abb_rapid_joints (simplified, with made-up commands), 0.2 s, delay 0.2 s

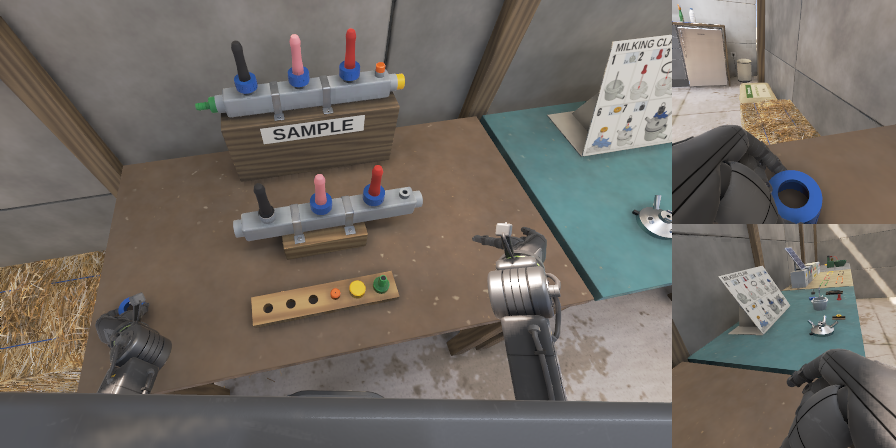R joints -21 11 2 131 -25 -64 103, 430 -311 186, 73 16 -67, 21 -98 0, 60, tips 13 -11 103, 13 88 104, 5 37 62, -9 34 55, -18 32 51. L joints -30 18 7 102 -39 -54 143, 328 454 19, 67 15 -72, 22 -98 0, 30, tips 13 -9 105, 12 -67 106, 5 -37 62, -9 -34 56, -18 -33 50. Torso joints 855. Base. Head 1 58. Camera 120 1 711, 53 1 -85, 1 -100 0
T_ROB_R: MoveAbsJ [-20.7,11.0,1.9,130.9,-24.9,-64.5,103.3], v10, fine, tool0;
T_ROB_R: g_MoveTo 60.1;
T_ROB_R: Set_thumb [12.7,-10.6,103.2];
T_ROB_R: Set_index [12.7,87.5,104.3];
T_ROB_R: Set_middle [5.4,36.6,62.4];
T_ROB_R: Set_ring [-8.6,33.5,55.3];
T_ROB_R: Set_little [-17.9,32.3,50.6];
T_ROB_L: MoveAbsJ [-29.7,17.7,6.9,101.5,-38.7,-53.8,143.2], v10, fine, tool0;
T_ROB_L: g_MoveTo 29.7;
T_ROB_L: Set_thumb [12.6,-9.4,104.8];
T_ROB_L: Set_index [12.4,-66.9,105.5];
T_ROB_L: Set_middle [5.2,-36.5,62.5];
T_ROB_L: Set_ring [-8.6,-34.0,55.5];
T_ROB_L: Set_little [-18.1,-33.1,49.7];
Set_torso [855.0];
Set_base [0.0,0.0,0.0];
Set_head [0.8,57.9];

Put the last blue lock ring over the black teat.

T_ROB_R: MoveAbsJ [-20.6,11.0,1.9,130.9,-24.8,-64.5,103.2], v10, fine, tool0;
T_ROB_R: g_MoveTo 59.9;
T_ROB_R: Set_thumb [12.5,-10.3,103.3];
T_ROB_R: Set_index [12.6,89.0,104.2];
T_ROB_R: Set_middle [5.3,36.1,62.5];
T_ROB_R: Set_ring [-8.7,33.6,55.1];
T_ROB_R: Set_little [-17.7,32.2,50.6];
T_ROB_L: MoveAbsJ [-33.0,20.7,6.5,113.4,-32.7,-58.2,135.3], v300, fine, tool0;
T_ROB_L: g_MoveTo 12.4;
T_ROB_L: Set_thumb [13.6,-28.4,101.7];
T_ROB_L: Set_index [14.6,-48.7,102.0];
T_ROB_L: Set_middle [5.2,-36.6,58.4];
T_ROB_L: Set_ring [-8.7,-34.0,52.5];
T_ROB_L: Set_little [-17.1,-33.1,47.7];
